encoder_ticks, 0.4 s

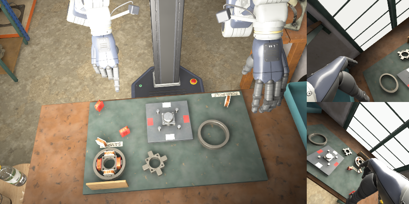R joints 71 29 -75 126 23 -94 18, 417 -213 1014, -1 0 -100, 100 7 -1, 72, tips 15 -12 123, 15 106 124, 6 44 74, -10 40 67, -21 39 60. L joints -4 47 -3 93 -2 -104 5, 576 153 1107, 0 0 -100, -100 0 0, 96, tips 15 12 123, 21 -106 124, 4 -106 125, -13 -107 122, -28 -104 102. Torso joints 669. Camera 923 -97 1644, -53 0 -85, 7 100 -4
2853,2381,1190,3486,2312,983,2255,72,15,-12,123,15,106,124,6,44,74,-10,40,67,-21,39,60,1998,2585,2019,3110,2022,868,2110,96,15,12,123,21,-106,124,4,-106,125,-13,-107,122,-28,-104,102,669

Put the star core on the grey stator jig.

2666,2452,1232,3257,2330,1152,2267,72,15,-12,123,16,106,124,6,43,75,-10,40,66,-21,39,60,1998,2587,2019,3111,2022,866,2110,96,15,12,123,21,-106,124,4,-106,125,-13,-107,122,-28,-104,102,669
